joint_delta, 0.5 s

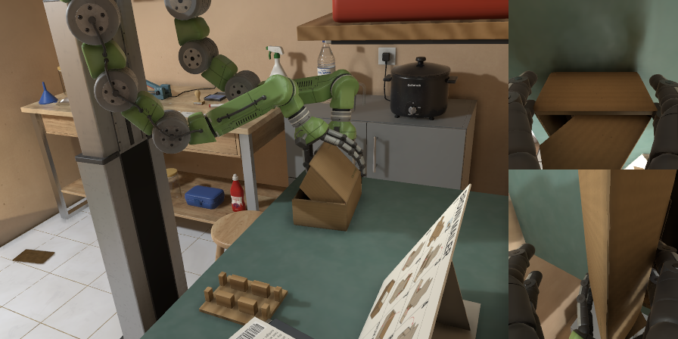R joints -38 6 22 81 137 94 6, 555 92 137, 54 10 -84, -84 -2 -54, 126, tips 19 -74 146, 18 72 148, -18 71 148, -18 -74 146. L joints 9 3 36 58 153 123 -48, 530 207 68, 1 -26 -97, 100 3 0, 126, tips 18 72 147, 18 -72 147, -18 -78 144, -18 79 144. Torso joints 817. Base. Camera 910 -1050 672, -43 81 -41, 90 43 -9

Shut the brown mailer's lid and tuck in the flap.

R455417542586449569497500t500500500i500501499m500500501r500500500 L500498499500500498494500t500500500i500500500m500549508r500450508 B500500500
